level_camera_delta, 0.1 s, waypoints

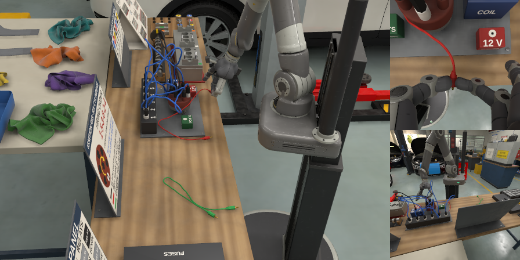R 114 1099 1767, -38 92 1, -1 -1 100, 4, tips 0 -17 159, 30 97 175, 0 10 161, -30 97 175. Base. Camera 1171, 2 60 80, 100 -3 0

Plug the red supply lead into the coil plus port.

R489493535500511534496t500516490i500499500m500476483r500499501 B500500500
